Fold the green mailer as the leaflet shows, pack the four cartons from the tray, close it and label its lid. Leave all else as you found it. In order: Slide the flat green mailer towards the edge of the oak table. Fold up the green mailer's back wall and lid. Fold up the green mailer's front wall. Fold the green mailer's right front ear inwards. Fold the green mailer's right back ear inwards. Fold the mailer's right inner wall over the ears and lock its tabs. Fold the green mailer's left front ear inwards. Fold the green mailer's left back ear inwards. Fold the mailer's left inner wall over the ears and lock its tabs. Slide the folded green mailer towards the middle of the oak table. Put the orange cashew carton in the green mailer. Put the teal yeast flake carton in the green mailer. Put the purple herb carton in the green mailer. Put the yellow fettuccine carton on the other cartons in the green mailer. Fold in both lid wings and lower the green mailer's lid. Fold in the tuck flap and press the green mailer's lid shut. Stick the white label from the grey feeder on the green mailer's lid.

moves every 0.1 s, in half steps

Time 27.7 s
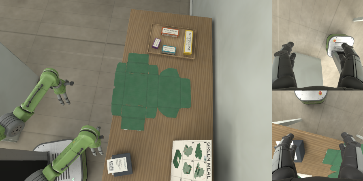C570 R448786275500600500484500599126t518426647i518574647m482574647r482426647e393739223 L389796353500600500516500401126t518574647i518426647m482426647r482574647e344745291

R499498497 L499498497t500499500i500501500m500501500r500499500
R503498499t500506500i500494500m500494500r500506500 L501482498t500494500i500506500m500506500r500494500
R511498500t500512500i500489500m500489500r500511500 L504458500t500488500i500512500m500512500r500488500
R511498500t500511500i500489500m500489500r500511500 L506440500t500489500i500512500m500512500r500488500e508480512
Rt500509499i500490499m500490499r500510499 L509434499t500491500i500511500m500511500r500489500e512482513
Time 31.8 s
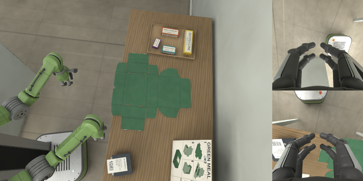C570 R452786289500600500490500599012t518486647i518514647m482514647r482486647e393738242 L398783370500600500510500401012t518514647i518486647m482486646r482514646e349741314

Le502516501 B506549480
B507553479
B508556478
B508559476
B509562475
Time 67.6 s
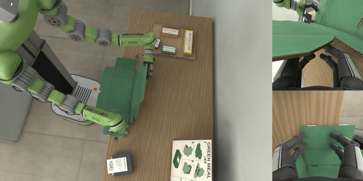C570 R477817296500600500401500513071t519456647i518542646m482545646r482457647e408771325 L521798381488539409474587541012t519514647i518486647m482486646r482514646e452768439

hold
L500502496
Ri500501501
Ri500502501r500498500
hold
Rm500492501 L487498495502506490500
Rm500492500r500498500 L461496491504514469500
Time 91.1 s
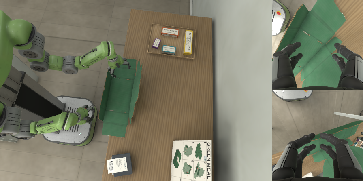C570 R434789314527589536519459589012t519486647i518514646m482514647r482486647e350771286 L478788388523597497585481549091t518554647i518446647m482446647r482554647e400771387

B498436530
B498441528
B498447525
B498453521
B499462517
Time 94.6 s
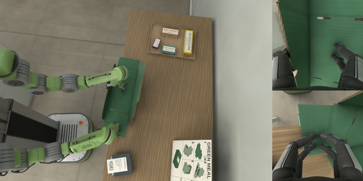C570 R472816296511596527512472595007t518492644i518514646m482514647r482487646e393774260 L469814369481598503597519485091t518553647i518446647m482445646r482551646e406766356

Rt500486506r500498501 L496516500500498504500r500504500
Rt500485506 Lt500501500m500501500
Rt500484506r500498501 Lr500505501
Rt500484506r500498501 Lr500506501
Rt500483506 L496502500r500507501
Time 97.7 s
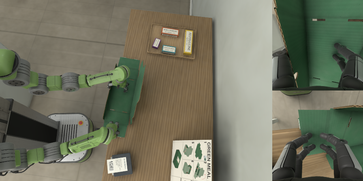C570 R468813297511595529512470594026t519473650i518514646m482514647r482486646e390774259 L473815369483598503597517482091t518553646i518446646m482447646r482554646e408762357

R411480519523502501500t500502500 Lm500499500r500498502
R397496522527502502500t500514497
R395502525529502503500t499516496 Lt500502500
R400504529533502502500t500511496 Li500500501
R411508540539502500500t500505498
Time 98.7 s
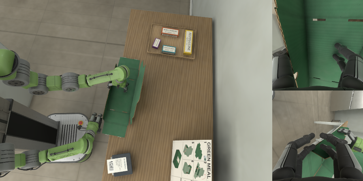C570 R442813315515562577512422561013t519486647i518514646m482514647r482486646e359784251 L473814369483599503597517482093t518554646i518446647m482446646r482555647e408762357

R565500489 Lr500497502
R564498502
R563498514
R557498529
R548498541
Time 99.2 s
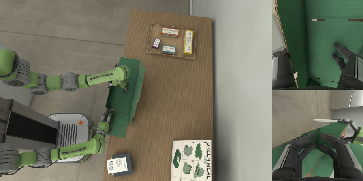C570 R460813317515561578512421560013t519486647i518514646m482514646r482486646e375783254 L473814369483599503597517482092t518554646i518446647m482446646r482554647e408762357

R543498549497500503500 Lr500498501
R539498554494500509500
R531500557488500515500
R521502562484500519500
R508500566484500519500
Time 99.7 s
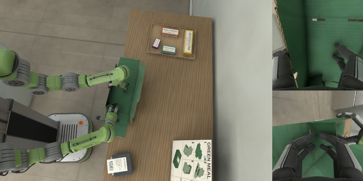C570 R468813330508568573519427566011t519486647i518512646m482514647r482486646e390778261 L473814369483599503597517482092t518554646i518446647m482446646r482554647e408762357

R497500563485500516500i500503501 Lr500498501
R494502543
R495500517495500502500i500503501
hold
Ri500502501 Lr500498501
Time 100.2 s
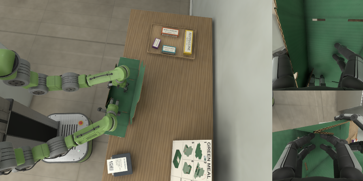C570 R468814339503574567523434571013t519486647i518514647m482514647r482486646e396775266 L473814369483599503597517482092t518554646i518446647m482446646r482554646e408762357

R500500500
Lm500501501
hold
hold
Ri500500501
Ri500499500
Lm500501500
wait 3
Lr500497502
R499502502i500500499
hold
hold
R500500500
hold
R501500496503500499500
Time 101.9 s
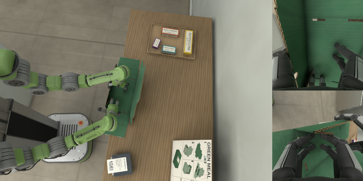C570 R468814339503574568523434571013t519486647i518514646m482514647r482486646e396775266 L473814369483599503597517482092t518554646i518446647m482446647r482554647e408762357

R503498471507500494500 Li500501499
R503498439514502486500i500499500 Lm500501499
R490498421519502479500
R474498419520502476500i500499501
R465498424514500482500 Li500499500
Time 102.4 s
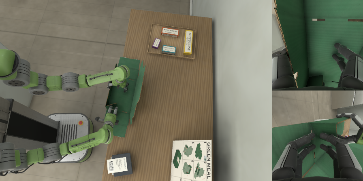C570 R466813325513564576515423562012t519486647i518514646m482514647r482486646e385781258 L473814369483599503597517482091t518554646i518447646m482447646r482554647e408762357

R467500425506500491500i500501500 Li500499501
R499496420494500498500 Lm500500501
R538494414486500503500
R567490412481498505500 Lm500499501
R575492418481500503500
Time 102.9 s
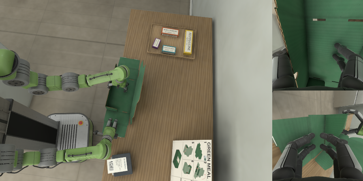C570 R470812304514567573513426566013t519486647i518514646m482514647r482486646e385780253 L473814369483599503597517482092t518554646i518445647m482446647r482554647e408762357

R587494438487500501500
R600496458493500502500 Li500501500m500501500r500498501
R608496472
R609500479
R603504495503502499500 Lm500501500
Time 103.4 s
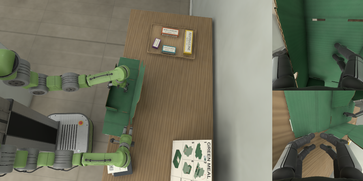C570 R495812293512571569514430570013t519486647i518514646m482514647r482486646e410770250 L473814369483599503597517482092t518554646i518446647m482446647r482554647e408762357

R593510520508502497500
R562520555515502495500
R532526583520502493500
R508522568515502495500 Lm500501500
R500510532 Lr500499501
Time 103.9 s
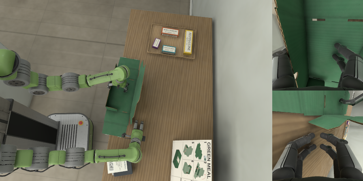C570 R509815304515562577511422561013t519486647i518514646m482514647r482489645e424763253 L473814369483599503597517482092t518554646i518446647m482446647r482554646e408762357

hold
Rr500496502
R493508506r500495502
R474504500r500494502
R450502495r500493502
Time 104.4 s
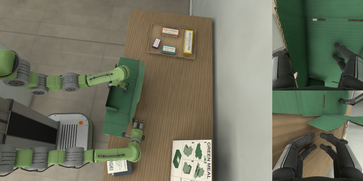C570 R508815305515562577511421561013t519486647i518514646m482514647r482489646e422765253 L473814369483598503597517482092t518554646i518446647m482446647r482554646e408762357

R436498494 Lr500498502
R433494501502500501500r500493502
R435492513i500499500r500494502
R438492525
R445490536r500502499
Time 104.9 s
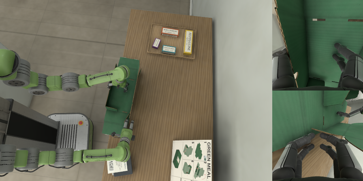C570 R492813306516562577512421561012t519486647i518513646m482514647r482482648e405774253 L473814369483598503597517482092t518554646i518446647m482446647r482554647e408762357

R452490546r500504499 Lm500500501
R463490554
R475494559i500502501r500502499
R481494564495500496500 Lm500500499
R487496566488500493500i500503501
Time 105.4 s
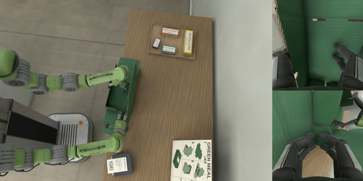C570 R484811319516562577511422561011t519486647i518513646m482514647r482486647e398777258 L473814369483599503597517482092t518554646i518446647m482445647r482554647e408762357

R493498566481500488500 Lm500501499
R503500563479500487500i500501500 Lm500501500
R505500543485500490500m500504501
R502500518i500499500m500504501
Rm500503501
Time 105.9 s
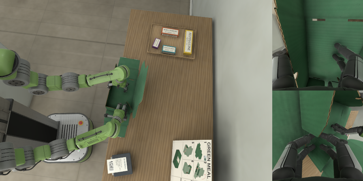C570 R484811331522570568505430571013t519486647i518515647m482513646r482486646e398776264 L473814369483599503597517482092t518554646i518446647m482446646r482554647e408762357

R500500500m500503501
hold
Rm500502501 Lm500500501r500498501
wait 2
Rm500501501
hold
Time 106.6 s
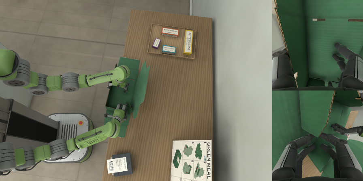C570 R484811331522570568505430571013t519486647i518514647m482515647r482486646e397776264 L473814369483599503597517482092t518554646i518446647m482445647r482554646e408762357

Lm500501500
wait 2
R497500475510500506500m500501500
R495498448519500512500m500500499
R499500431521500513500m500499500
R503502432517498511500
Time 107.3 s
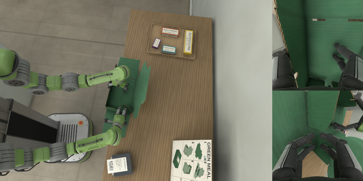C570 R483811322518564575510423564013t519486647i518514647m482515647r482486646e397777259 L473814369483599503597517482092t518554646i518446647m482446647r482554646e408762357

R504504435
R505502439503500503500 Lm500501499
R503500460m500500499
hold
hold
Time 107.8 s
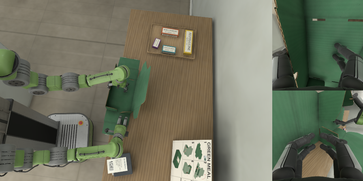C570 R484811310515561578512421560013t519486647i518514647m482514646r482486646e398777255 L473814369483599503597517482092t518554646i518446647m482447646r482554646e408762357

hold
hold
R488462515
R478422528
R481402544 Lm500499501
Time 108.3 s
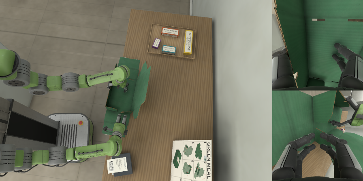C570 R482804313516561577512421560013t519486647i518514647m482514646r482486646e396776255 L473814369483598503597517482092t518554646i518446647m482447646r482554646e408762357

R495412556
R512440578
R522472591 Lm500501500r500497502
R516502564
R505514526
